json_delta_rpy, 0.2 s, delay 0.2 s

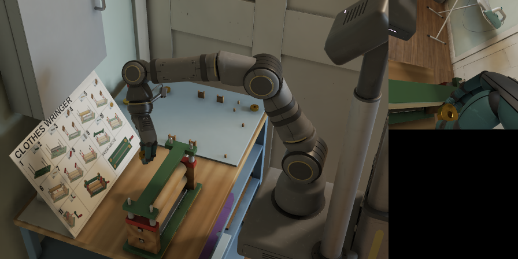R 446 149 239, 19 4 -98, -68 73 -10, 22, tips 13 21 104, 17 55 105, 3 56 105. Base. Camera -86 1102 1249, 29 -70 -65, -93 -38 -1

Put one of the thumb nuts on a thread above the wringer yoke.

{"arm": {"position": {"x": -21.8, "y": 30.2, "z": -7.4}, "rotation": {"roll": -1.1, "pitch": 3.2, "yaw": 8.2}, "grip": 0.09}}
